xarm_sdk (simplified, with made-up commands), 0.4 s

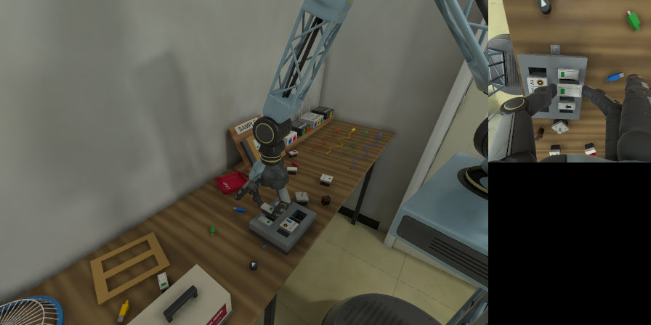R 500 274 901, 0 0 -100, 98 19 0, 41, tips 0 -33 175, 30 108 170, 0 30 178, -30 95 176. Camera 87 687 1431, 67 -52 -53, -62 -79 -2
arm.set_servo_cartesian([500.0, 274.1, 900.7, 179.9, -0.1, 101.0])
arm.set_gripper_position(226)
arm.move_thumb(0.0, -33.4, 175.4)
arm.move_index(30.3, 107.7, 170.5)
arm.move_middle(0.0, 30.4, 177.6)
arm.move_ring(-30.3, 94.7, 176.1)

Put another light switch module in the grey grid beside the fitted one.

arm.set_servo_cartesian([496.5, 269.2, 890.7, 180.2, 0.2, 100.8])
arm.set_gripper_position(144)
arm.move_thumb(0.0, -26.6, 173.6)
arm.move_index(30.3, 108.3, 170.2)
arm.move_middle(0.0, 19.6, 174.9)
arm.move_ring(-30.3, 94.5, 176.1)
